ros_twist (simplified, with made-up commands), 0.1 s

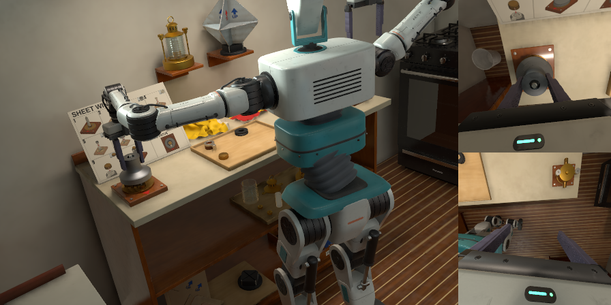R 311 -401 1218, 0 0 -100, 0 -100 0, 128. L 362 573 965, 0 0 -100, 25 -97 0, 60. Base. Camera -1112 752 1648, 84 -31 -44, -40 -90 -13

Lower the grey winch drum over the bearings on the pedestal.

right_twist: {linear: {x: 0.000, y: 0.000, z: 0.000}, angular: {x: 0.00, y: 0.00, z: 0.00}}
right_gripper: {position: 0.128}
left_twist: {linear: {x: 0.001, y: 0.001, z: -0.073}, angular: {x: 0.00, y: 0.00, z: 0.00}}
left_gripper: {position: 0.049}
cmd_vel: {linear: {x: 0.000, y: 0.000}, angular: {z: 0.00}}
